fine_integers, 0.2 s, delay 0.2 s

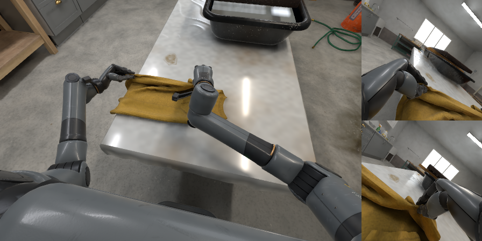R 628 49 795, 51 4 -86, 86 8 51, 0, tips 14 37 124, 24 51 125, 6 53 127, -13 48 121. L 633 351 772, 35 -91 -24, -94 -32 -15, 0, tips 16 -37 124, 24 -48 124, 6 -49 125, -13 -47 121. Base. Head 12 57. Camera 119 15 1278, 53 11 -84, 21 -98 0
62782,4864,79537,18354,20161,5434,0,1363,3749,12350,2376,5050,12495,560,5278,12650,-1261,4760,12121,63250,35089,77240,16206,-13107,14050,0,1554,-3666,12363,2359,-4845,12428,560,-4855,12514,-1259,-4739,12140,0,0,0,2109,9948

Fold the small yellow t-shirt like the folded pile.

64493,4959,79764,18532,21578,4459,0,2260,7607,10273,2189,2694,11239,560,3750,11800,-1221,4828,12129,64225,35225,77232,17464,-11287,12485,0,2205,-7474,10295,2177,-2552,11286,560,-3610,11818,-1303,-4778,12128,0,1,2,2106,9944
